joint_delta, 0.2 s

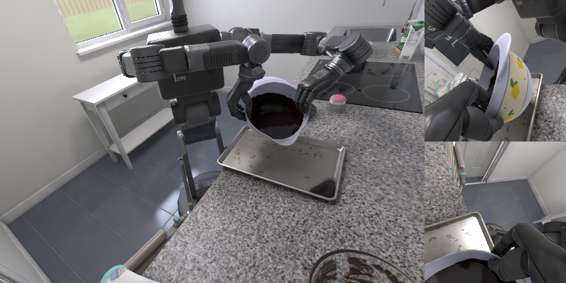R joints 103 -15 -93 76 -72 104 12, 342 148 148, 5 32 -95, -20 -93 -32, 0, tips 14 41 124, 17 53 125, 3 54 125, -13 52 122, -28 51 109. L joints 45 78 -36 97 129 -86 -71, 360 350 148, -1 -20 -98, -3 98 -20, 0, tips 16 -39 124, 23 -52 124, 5 -53 125, -12 -56 120, -27 -61 108. Torso joints 343. Camera 951 -54 543, -79 9 -61, 21 97 -13

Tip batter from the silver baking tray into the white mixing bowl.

R494501506485511508485500t505528486i502482492m501495498r501494497l500500500 L515485497488492475524500t504471486i497514493m500510494r500505498
